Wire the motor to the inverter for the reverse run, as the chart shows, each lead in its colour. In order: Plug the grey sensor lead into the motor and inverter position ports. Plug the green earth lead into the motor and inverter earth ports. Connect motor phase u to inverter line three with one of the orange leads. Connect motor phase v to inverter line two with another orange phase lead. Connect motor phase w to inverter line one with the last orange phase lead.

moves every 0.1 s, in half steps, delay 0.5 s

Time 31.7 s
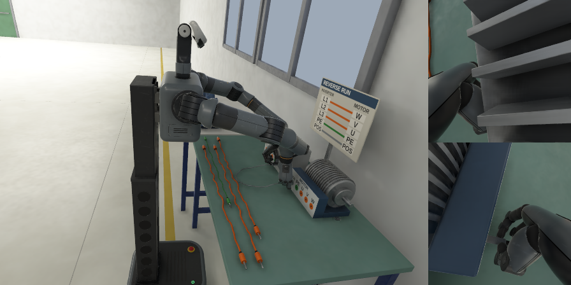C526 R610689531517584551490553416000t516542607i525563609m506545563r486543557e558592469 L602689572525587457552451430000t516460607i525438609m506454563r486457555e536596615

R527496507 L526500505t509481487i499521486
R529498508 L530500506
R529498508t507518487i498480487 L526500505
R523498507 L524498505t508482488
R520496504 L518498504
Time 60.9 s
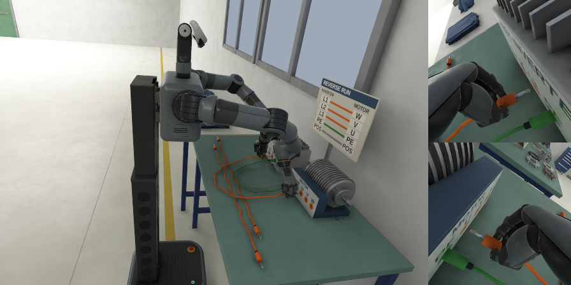C526 R607686505510599509516507402012t517533623i525564624m506559625r487542557e559584468 L590687596514599496527492404012t516466623i525436625m506439624r486457557e536586620

R526500505 L526500503
R530498506 L532498506500500498500
R532502506 L533502506
R539504507 L539502507
R541504507 L539504507
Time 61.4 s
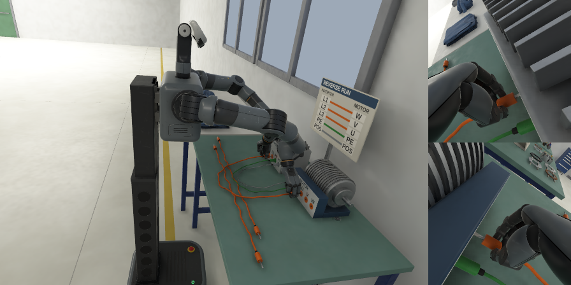C526 R612686505510599509516507402012t516533623i525563624m506559625r487542557e559586471 L595686597514599496527492404012t515466623i525436625m506439624r486457557e537587618

L532504506
R514502502 L516500504
R498500500 L498500500
R490500497 L492500499
R490500497 L492500499
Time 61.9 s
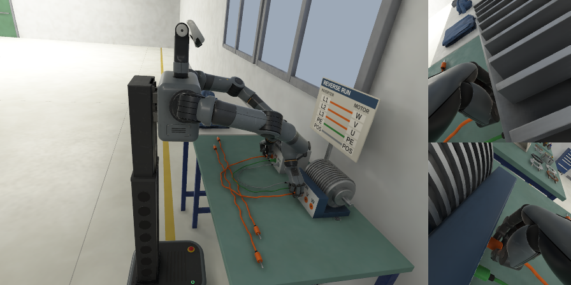C526 R616686506510599509515507401012t515533623i525564624m506559625r487542557e559589474 L598687598513599496528492404012t515466623i525436625m506439624r486457557e538590614

Rt504524490m500488494r500501499 Lt504476491i499514496
Rt504527489m500487493 Lt504474489i499515495m500513494
hold
Rt503524491i499488497m500489495r500500501 Lt504477491i499513496m500511495
Rt502511496i500496498m500498497r500498504 Lt502490496i500505498m500503498r500501504
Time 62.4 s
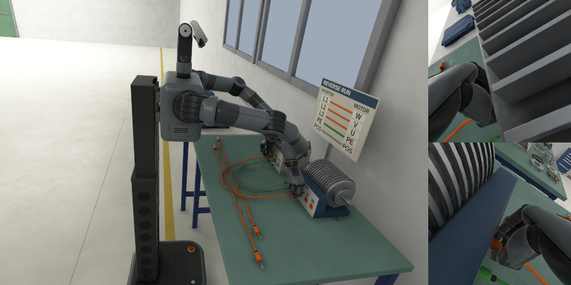C526 R616686506511599509516507402012t516533623i525564624m506559625r487542557e560586472 L598687598515599496527492404012t515466623i525436625m506439624r486457557e538588617

Rt500495500i500504500m500508500r500498507 Lt501505500i500496500m500494500r500501505
Rt500490500i501507500m500511500r500500507 Lt501511500i501493499m500490500r500503507
Rt500489501i501507501m500511501r500500506 Lt501512501i501493500m500490501r500502507
Rt500492500m500506500r500499504 Lr500501505
Rt500497500i500501500m500502500 Lt500503500i500499500m500498500
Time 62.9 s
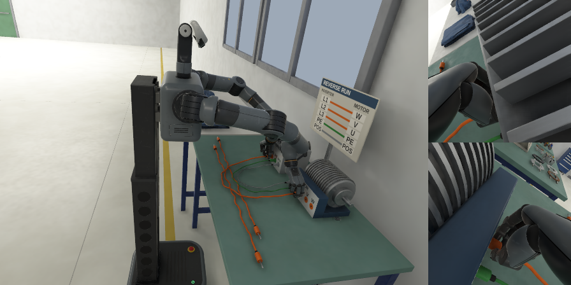C526 R615686506511599509516507402013t517533623i525564624m506560624r487542559e559586472 L598687598515599496527492404013t516467623i525436625m506439624r487458559e538588617

hold
R496490498 L494490501m500501500
R485472488 L481472504t500499500
R475462475500508500500t500501500 L469460506500492500500
R466462462498522500500 L457462507502480500500
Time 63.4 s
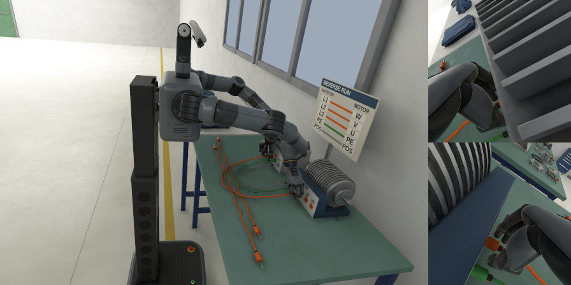C526 R614686506511599509516507402033t517522623i526571625m506571624r487541566e559586472 L597686597515599496527492404033t517478624i526429625m506428625r487460566e537588617

R460466453498532500500 L448468510502470502500
R458470446498536502500 L446472513502466502500
R453476440498538502500 L439476517502464502500
R448480431498538502500 L433480518502464502500
R443482424498538502500 L425482521502464502500
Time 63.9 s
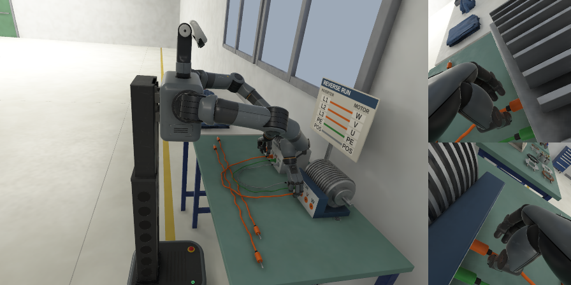C526 R609680501512599508508507401032t517523623i526571625m506571624r487540566e559580465 L591680599515599497533492406031t517477623i526429624m506429625r487460567e535583622

R441484420496538501500 L423484521502464502500
R440488418496536501500e473478438 L421488522502464502500
R440492416498536502500e469480438 L421494522501464504500
R440494416498538502500 L418496524500464504500
R438498414498538504500 L420498524500466502500
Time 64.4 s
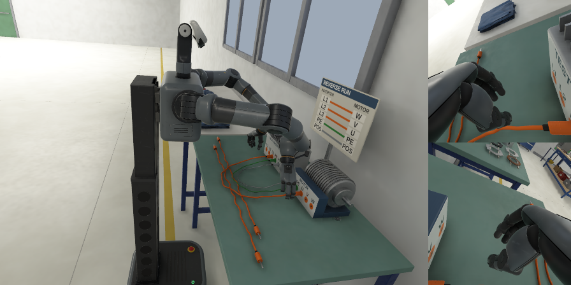C526 R596673483513599502474506404032t517523623i526571625m506571624r487540566e556574450 L574673604514599504562494422031t517477624i526429624m506429625r487460567e528579631

R440502416498536504500 L420502524502466502500
R440504416498538502500 L421504522501464504500e456492527
R444508418498538502500 L425510523500464504500e454488527
R447512423498536502500 L431512522500466502500
R450516429500536504500 L435516520500466504500
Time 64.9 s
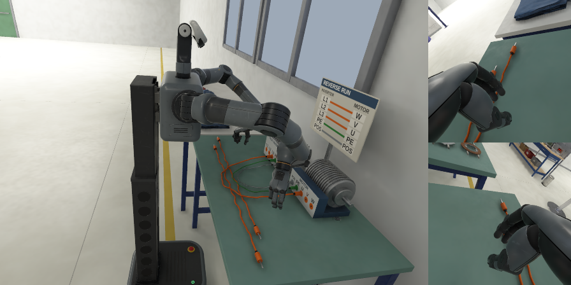C526 R579671461512599496442503418032t517523623i526571625m506571624r487540566e547569433 L552671610510599509584496446031t517477624i526429624m506429625r487460567e516577641

R454520436500538504500 L441520519500466504500
R461522443498538502500 L447522518500464502500
R468526450498536502500 L454526516500464502500
R473530460500536502500 L464530514500466504500
R479534471500538502500 L475534509500466502500
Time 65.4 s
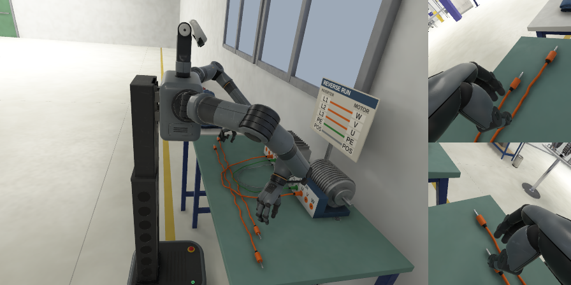C526 R562674438507599491416501446032t517523623i526571625m506571624r487540566e534568419 L530674617504599512598499480031t517477624i526429624m506429625r487460567e504575648

R488530482500532502500 L483530506500470502500
R495524491500522502500 L491524505500478502500
R499514496500512500500 L498514502498488500500
R500506500 L500506500
L500500500500500500500
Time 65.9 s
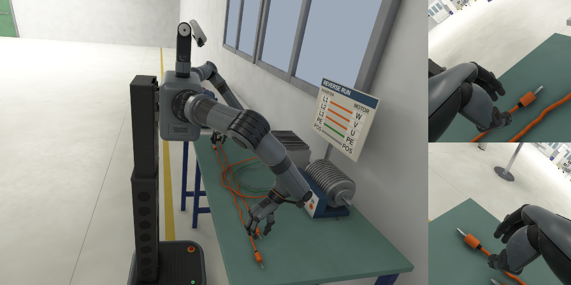C526 R555681427502599488403499476032t517523623i526571625m506571624r487540566e528572414 L520681620498599512600500510031t517477624i526429624m506429625r487460567e497577651

R500500500500500500500
hold
hold
R501506494 L499506508
R502512484 L498512518
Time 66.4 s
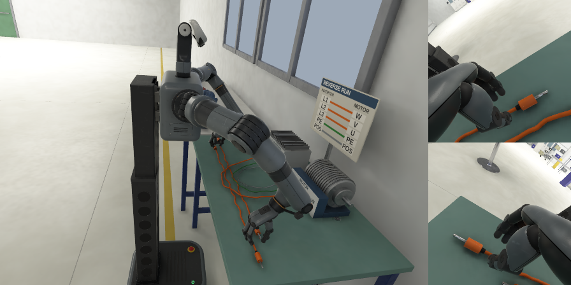C526 R554685426500599487401499486032t517523623i526571625m506571624r487540566e529574414 L519685621496599512598501520031t517477624i526429624m506429625r487460567e496579651

R503524478 L495524526
R503532476 L494532530500498500500
R502536480 L497536524
R504532486 L498534516
R501524492 L499524508
R500516496 L500514504
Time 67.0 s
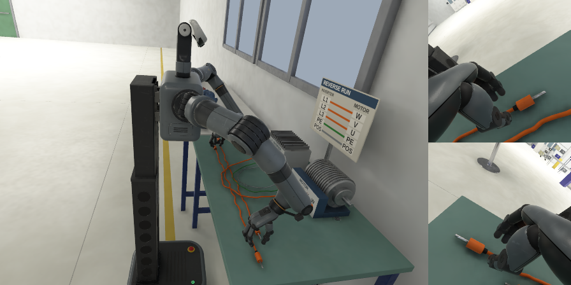C526 R554687424500599487401499486032t517523623i526571625m506571624r487540566e529576414 L519687623496599512598501520031t517477624i526429624m506429625r487460567e496580651

hold
R500502500
Rt500502500i500497500m500498501 Lt500498500i500502500m500502500
Rt500504500i500495500m500496501 Lt500496500i500504500m500505500
Rt500504500 Lt500496500
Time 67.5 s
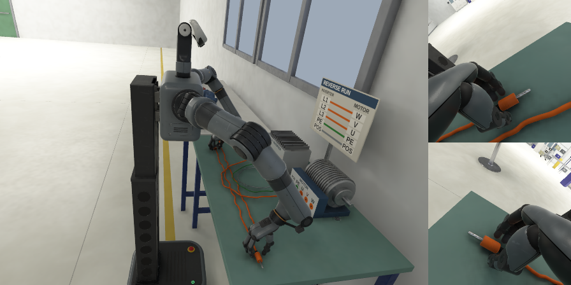C526 R555695420500599487401498486032t517523623i526571625m506571624r487540566e531581416 L518695628496599512598502521031t517477624i526429624m506429625r487460567e497584651

Rt500504500i500495500m500495500 L500502500t500496500i500504500m500504500
Rt500504500i500495500m500495500 Lt500496500i500504500m500504500
Ri500495500m500495500 L502502500i500504500m500504500
Rt500504500i500495500m500496500 Lt499496500i500504500
Rt500499500i500500499m500496501 Lt499496500i500504500m500504501
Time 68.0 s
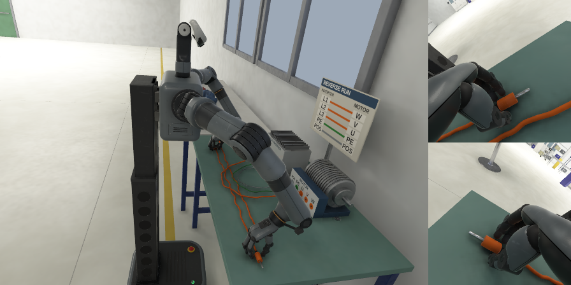C526 R555695419500599487401498486027t517525623i525567625m506569624r487540566e531581415 L518695628496599511598502521026t517475624i525432624m506433624r487460567e497584651

Rm500496501 Lt500501500i500499500
Rm500496501 Lt501495499i500502500m500501500
Ri500501500m500495500 Lt502485496i499507498m500504498r500500498
Ri500502501m500495500 Lt503474491i499512496m500508495r500500497
Rt500506499i500499500m500498499 Lt503473490i499514495m500510495
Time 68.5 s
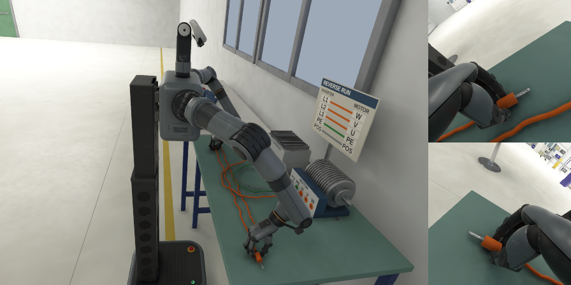C526 R555695419500599487401498486017t517529624i525562625m506562624r487540566e531581415 L518695628496599512598502521016t517470624i525437625m506438624r487460567e497584651

Rt501517495i500494498m500495497r500500498 Lt503474490i499515495m500511495r500500497
Rt502526491i499489496m500491495r500500497 Lr500500497
Rt503526490i499489496m500488494
Rt503525491r500500497 Lr500500497
Rr500500497
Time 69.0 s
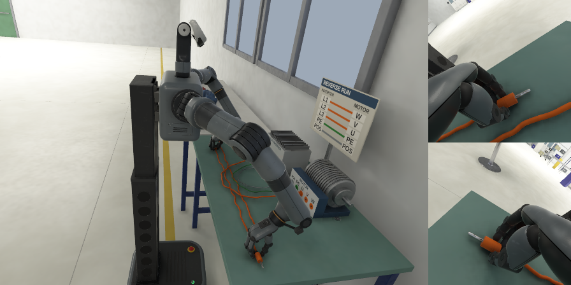C526 R555695420500599487401498486017t517527624i525564625m506557624r487540566e531581415 L518695628496599512598502521012t517467623i525437625m506440623r487460564e497584651

Rt503525491i499489497
Ri499488496r500500497 Lt503474489r500499498
hold
R502498500 L502498500
R509482505t503526490m500487494r500501498 L510480499r500499498
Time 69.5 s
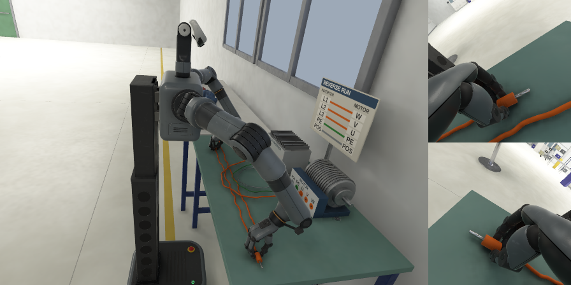C526 R555695420500599487401498486012t517532623i525562624m506558624r487541563e531581415 L518695628496599512598501521012t517467623i525437625m506440623r487460560e497584651

R517462510500498500500 L518462498500502500500
R526448519500490500500e503470504 L527450497500510500500
R533444526500480498500i499487496r500501498e509466509 L535446496500520498500e506474499
R536450533500472498500 L539450495500528498500e519476492
R536458535500466500500 L541460493500532500500
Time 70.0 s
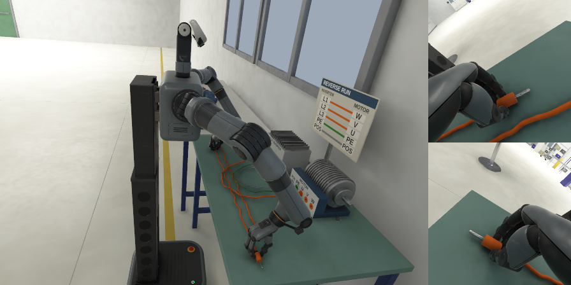C526 R555695420500599487401498486012t517532623i525562624m506558624r487541559e531580415 L518695628496599512598502521012t517467623i525437625m506439624r487459558e497583651

R535466539500464500500 L543468491500534500500
R537470543500464498500 L544470489500534498500
R538474549500464498500 L546472486500534498500
R536478553500464498500 L546478486500534498500
R537482557502466498500 L548484486500534498500
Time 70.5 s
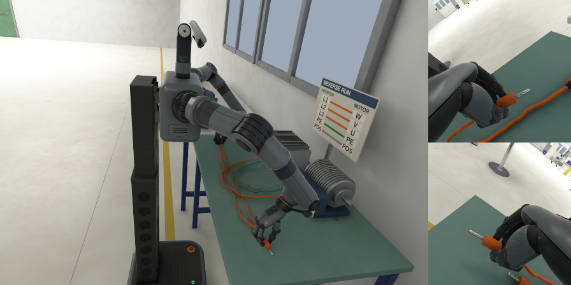C526 R563681426504599488405500470012t517532623i525562624m506558624r486542556e533572417 L527681627499599512600500505012t516467623i525437625m506439624r487458556e499577650

R537486561502466498500 L549486482498534498500
R534490563500464498500 L549490480498534498500
R534494565500464498500 L549492480500534498500
R534498567502464498500 L547496478500534498500
R534500569502464498500 L547500478498534498500
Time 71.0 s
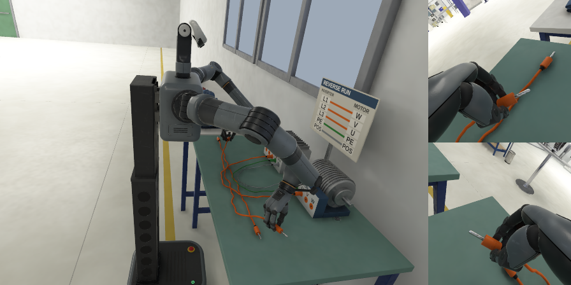C526 R574674439509599491420501439012t517532623i525562624m506558624r486542556e539569424 L540674624505599511596499472012t516467623i525437625m506439624r487458556e506575647

R532502568502464498500 L545504477498534498500
R528506568502466498500 L543506477498534498500
R526510568502466498500 L543510477498532498500
R526514566502464498500 L541514477498532498500
R525516562502464500500 L539516477498534498500
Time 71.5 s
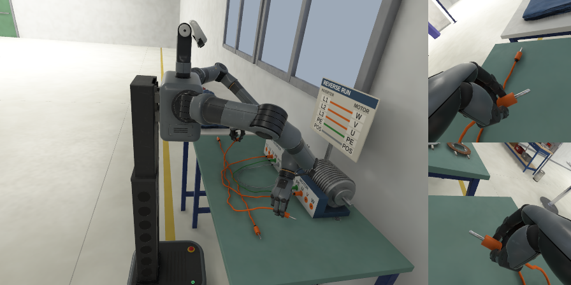C526 R584672456512599496445503416012t517532623i525562624m506558624r486542556e548570434 L553672618509599508582497443012t516466623i525437625m506439624r487458556e515576642

R525520560502464500500 L537518478498534498500
R523522555502464498500 L534522482498534498500
R522524549502464498500 L534524486498534498500
R521526541502464498500 L532528488498534500500
R520530533504466500500 L530528490498532500500
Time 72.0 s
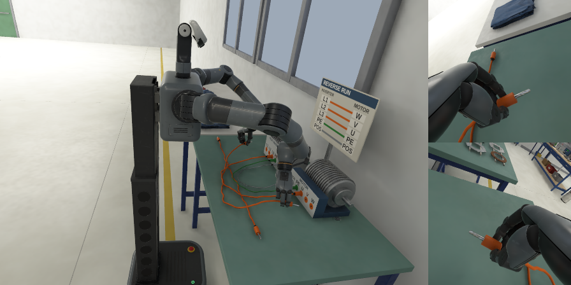C526 R592675475513599502476505403012t517532623i525562624m506558624r486542556e554573445 L566675612512599502560494421012t516466623i525437625m506439624r487458556e522578637

R521530523502480500500 L527528495500520498500
R520526515 L523526497500508498500
R513516508 L512518500
hold
hold
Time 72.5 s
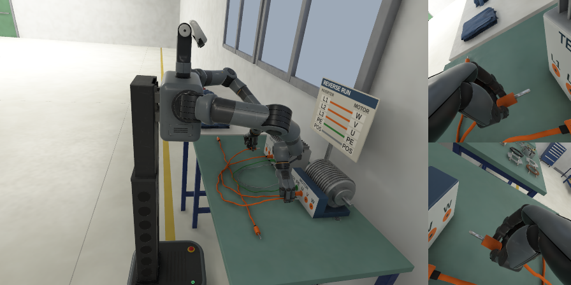C526 R599683489511599508513507401012t517532623i525562624m506558624r486542556e557577454 L576683607513599496529492405012t516466623i525437625m506439624r487458556e527581632

hold
hold
hold
R508500501 L510500501
R514500504500500498500 L520498504500498500500
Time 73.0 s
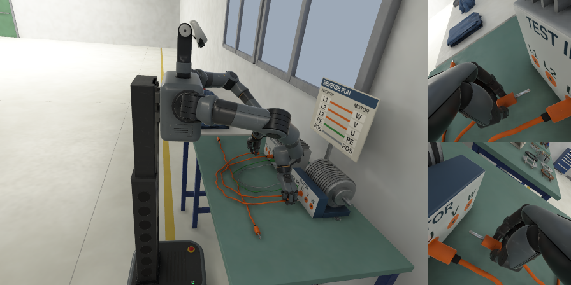C526 R602687491511599509516507401012t517532623i525562624m506558624r486542556e558580457 L579687607513599495526492404012t516466623i525437625m506439624r487458556e528584630

R520500504 L526498505
R522498503500500498500 L528500503500498498500
R522498503 L528500503
R518500504 L524498505
R516500504 L520498504
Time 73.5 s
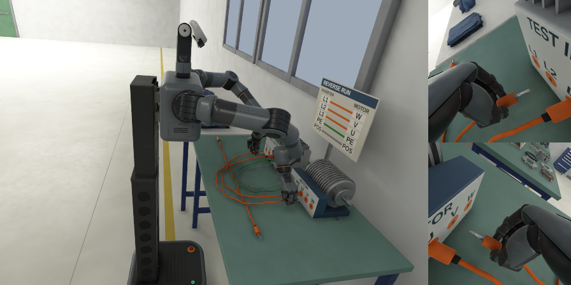C526 R604687491512599509516507401012t517532623i525562624m506558624r486542556e558580458 L581687607513599496527492404012t516466623i525437625m506439624r487458556e529584630

R516498504 L518500504
R518500504 L518500502
R518500502 L518500502
R522500503 L522500505
R524500503 L524498505
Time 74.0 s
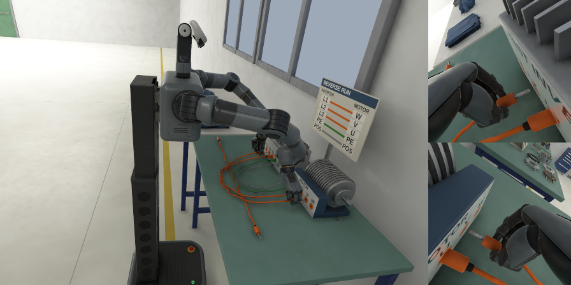C526 R609686492512599509516507401012t517532623i525562624m506558624r486542556e558582460 L588687608514599496528492404012t516466623i525437625m506439624r487458556e531586627

R528500505 L530498506
R533500506 L533500506
R537502507 L537502507
R541504507 L543502507
R537504507 L537504507
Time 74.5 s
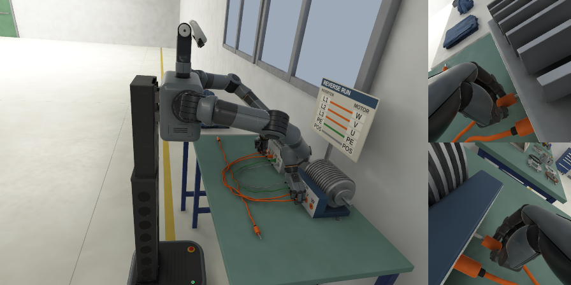C526 R614686493512599509516507401012t516532623i525562624m506558624r486542556e559584462 L592687609514599496528492404012t516466623i525437625m506439624r487458556e532587625

R524504505 L524502505
R506502501 L508500501
R494500499 L494500499
R492500499 L494500499
L494500499
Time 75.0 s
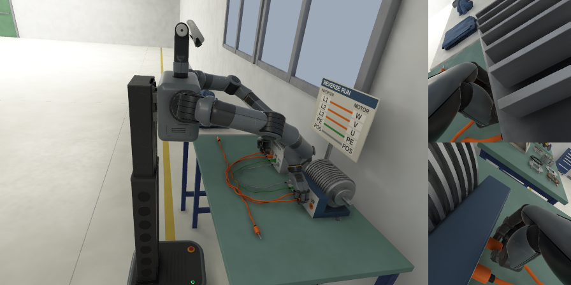C526 R618686494512599509515507401012t515532623i525562624m506558624r486542556e559587466 L596687610513599496528492404012t515466623i525437625m506439624r487458556e534589622

hold
Lt504477492i499514496m500511496r500499500
Rm500486494r500501500
R494500497t502518494i499492497m500492496r500500502 Lt502485495i499509497m500506498r500500502
Rt501503498i500501499m500504499r500498506 Lt501499499i500500499m500497500r500502506
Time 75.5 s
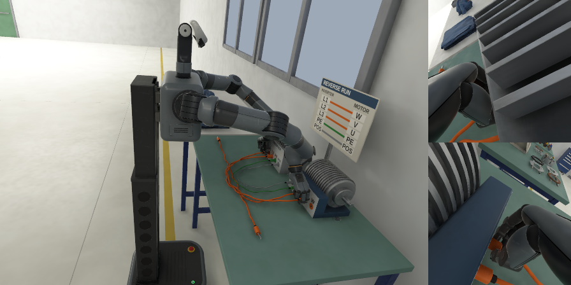C526 R618686494513599509516507401012t517532623i525562624m506558624r486542556e559585464 L596687610514599496528492404012t516466623i525437625m506439624r487458556e533587624

Rt500493500i501508500m500512500r500499507 Lt501509500i501493499m500491500r500501506
Rt500491501i501508501m500513501r500499505 Lt500510500i501492499m500490500r500501505
Rt499490501i501508501m500511501r500499505 Lt500511500i501493500m500491500r500501505
Rt500495501i500503500m500504500r500499504 Lt500505500i500497500m500496500r500501504
Lt500501500m500499500
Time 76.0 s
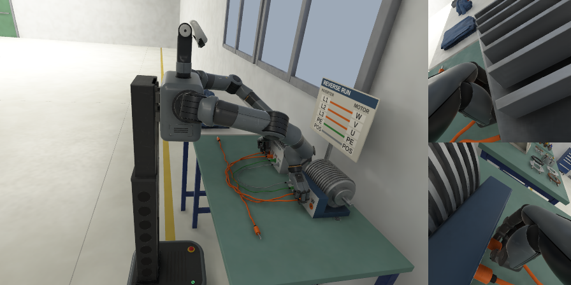C526 R617686494513599509516507402013t517532623i525563624m506558624r486543557e559585464 L596687610514599496527492404013t516467623i525437625m506439624r487458557e533587624

R500496500t500501500i500499500m500499500 L500496500
R491480495t500501500 L489480505e495478511
R479464489500502500500e499464478 L475464509500498500500
R468460484500514500500e499462480 L464460514500486500500
R462464481498528500500 L457464521502472500500
